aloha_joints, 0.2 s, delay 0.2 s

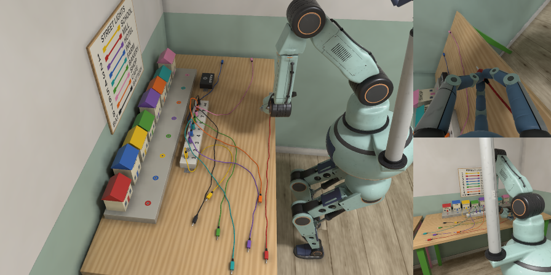R joints -10 31 139 -87 57 1, 295 -149 821, 10 -81 -57, -6 57 -82, 2, tips 0 -4 143, 11 3 146, -11 3 145. Torso joints 211. Base. Camera 388 1098 1790, 11 -71 -69, -99 -13 -2
[-0.173, 0.543, 2.425, -1.520, 0.990, 0.011, 0.01, 0.000, -0.004, 0.143, 0.011, 0.003, 0.146, -0.011, 0.003, 0.145, 0.211, 0.000, 0.000, 0.000]

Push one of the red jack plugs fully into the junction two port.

[-0.176, 0.465, 2.443, -1.477, 0.996, -0.061, 0.08, 0.000, 0.007, 0.136, -0.015, -0.008, 0.127, 0.015, -0.007, 0.127, 0.211, 0.000, 0.000, 0.000]
